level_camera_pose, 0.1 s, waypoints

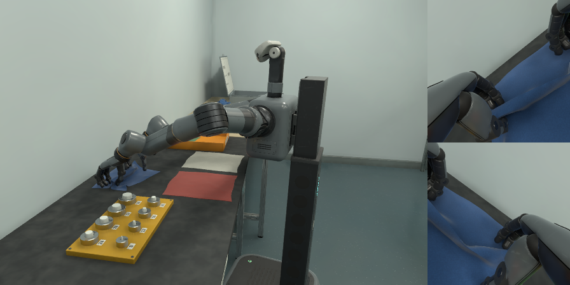R -349 507 1332, -4 100 -7, -99 -3 15, 67, tips 18 -2 124, 27 82 125, 6 81 124, -16 83 121. L -386 508 1157, -1 100 8, 96 3 -27, 22, tips 18 -33 121, 26 -69 124, 6 -75 123, -15 -78 121. Base. Camera 523, 0 28 96, 100 -2 0
R413627583496600493401497515067t500500500i500500500m500500500r500500500 L403627539499600508596503473022t500500500i500500500m500500500r500500500 B500500500

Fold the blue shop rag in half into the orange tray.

R412628583496600493401497514062t499501500i500496500m500495500r500495500 L402628539500600508596502473041t499515503i501494501m500500502r500503500
